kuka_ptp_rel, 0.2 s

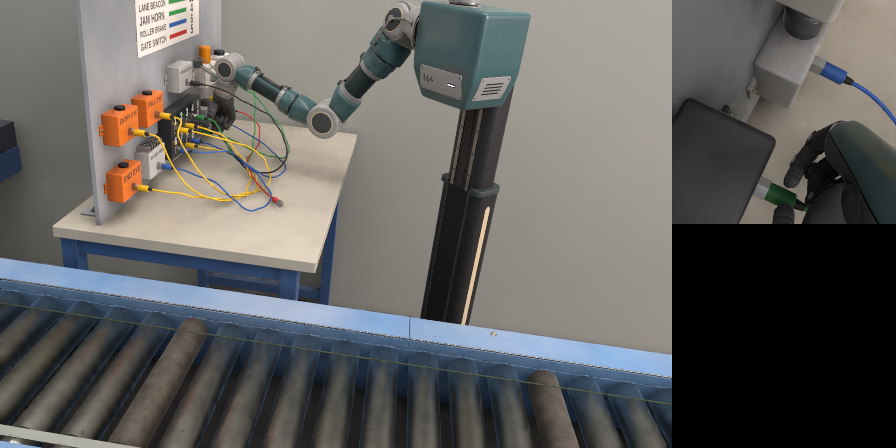R joints 17 28 50 80 -2 -96 87, 394 -636 915, 54 15 -83, -58 -64 -50, 6, tips 16 34 105, 18 64 107, 6 45 63, -10 43 56, -22 42 51. Torso joints 803. Base. Camera 1140 988 1486, -56 -71 -43, -81 58 9

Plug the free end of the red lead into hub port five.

PTP_REL {A1 -0.87, A2 0.20, A3 1.11, A4 2.58, A5 0.50, A6 -2.23, A7 -0.85}
GRIP(8.1)
SET_thumb({thumb_x 0.5, thumb_y -2.5, thumb_z 1.1})
SET_middle({middle_x 0.0, middle_y -1.0, middle_z 4.4})
SET_ring({ring_x 0.4, ring_y -1.8, ring_z 3.7})
SET_little({little_x 0.2, little_y -0.9, little_z 1.8})
SET_base({forward -0.1, left 0.0, turn_left -0.06})
